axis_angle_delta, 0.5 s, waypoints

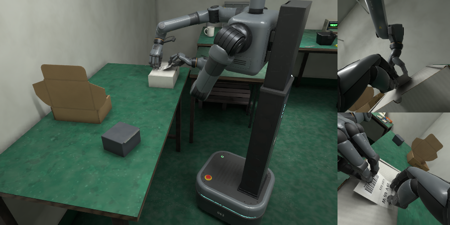R 615 -11 96, 0 1 -100, -20 98 1, 21, tips 17 28 123, 25 65 125, 6 65 124, -14 65 121. L 534 -46 114, 77 33 -54, -50 -22 -84, 0, tips 16 -37 123, 24 -53 125, 6 -54 125, -13 -42 58. Base. Camera -259 1156 662, 48 -70 -54, -83 -55 -2

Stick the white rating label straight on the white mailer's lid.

right position: 0.0 -0.1 -1.2; rotation: 0.53 0.83 0.18 0.7; gripper: 2.1; thumb: 0.0 0.1 0.0; index: 0.0 0.0 0.0; middle: 0.0 0.2 0.1; ring: 0.0 0.0 0.0
left position: 0.2 0.0 -0.1; rotation: -0.13 0.99 0.06 0.2; gripper: 2.5; thumb: 0.0 1.4 0.0; index: 0.1 -1.2 0.0; middle: 0.0 -1.0 0.0; ring: 0.0 0.2 0.8
base: 0.0 0.0 0.0
